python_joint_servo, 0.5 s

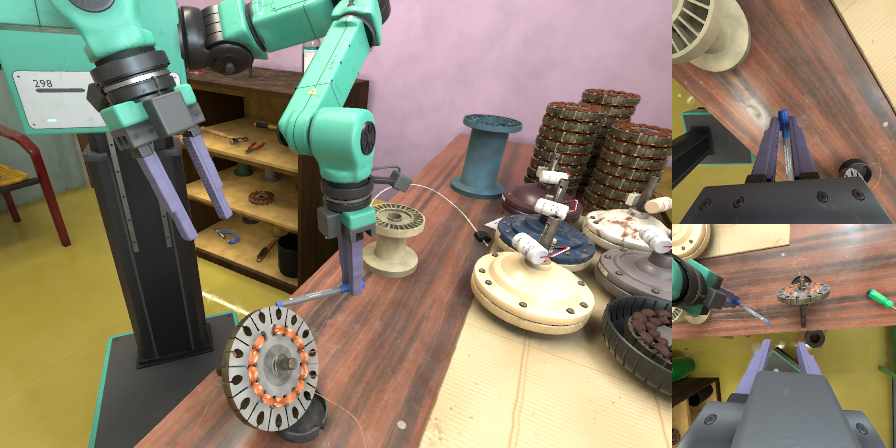R joints 100 15 -92 105 90 -71 62, 438 119 201, 16 29 -94, 51 -84 -17, 38. L joints -47 124 21 119 90 -56 -35, 426 319 55, 2 11 -99, 100 9 3, 14. Torso joints 686. Camera 840 109 402, -81 35 -47, 37 93 5
right.servo_j([1.754, 0.255, -1.602, 1.830, 1.577, -1.244, 1.081])
right.gripper.move(0.038)
left.servo_j([-0.820, 2.157, 0.359, 2.072, 1.579, -0.982, -0.611])
left.gripper.move(0.014)
torso.move(0.686)

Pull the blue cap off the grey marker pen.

right.servo_j([1.629, 0.331, -1.676, 1.994, 1.337, -0.996, 0.916])
left.servo_j([-0.759, 2.143, 0.388, 2.108, 1.582, -0.987, -0.936])
left.gripper.move(0.000)
